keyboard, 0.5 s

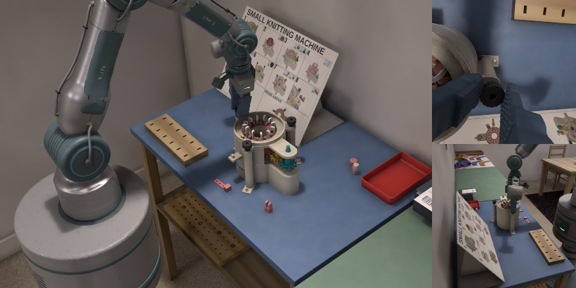R -17 997 1385, -7 98 17, -36 -18 91, 24. Base. Camera 1160, -5 63 77, 100 8 0

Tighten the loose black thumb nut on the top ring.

> d11 s1 e58 x10
